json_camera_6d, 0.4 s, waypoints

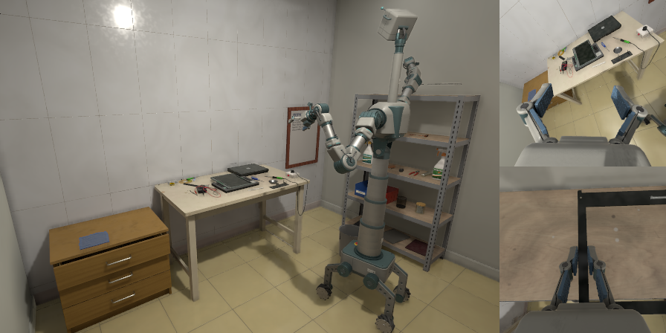R 1414 -719 2348, 56 59 58, 59 21 -78, 16. L 282 -248 1670, -48 28 83, 86 35 38, 96. Base. Camera 1532, 0 -96 -27
{"right": {"position": [1.414, -0.719, 2.348], "rotation": [0.584, -0.779, 0.227, 0.586, 0.212, -0.782], "gripper": 0.016}, "left": {"position": [0.282, -0.248, 1.670], "rotation": [0.190, -0.894, 0.406, 0.855, 0.354, 0.378], "gripper": 0.096}, "base": [0.000, 0.000, 0.000]}

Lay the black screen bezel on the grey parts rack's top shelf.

{"right": {"position": [1.415, -0.718, 2.351], "rotation": [0.583, -0.780, 0.228, 0.586, 0.210, -0.782], "gripper": 0.000}, "left": {"position": [0.284, -0.249, 1.671], "rotation": [0.190, -0.894, 0.406, 0.855, 0.353, 0.379], "gripper": 0.096}, "base": [0.000, -0.001, 0.000]}
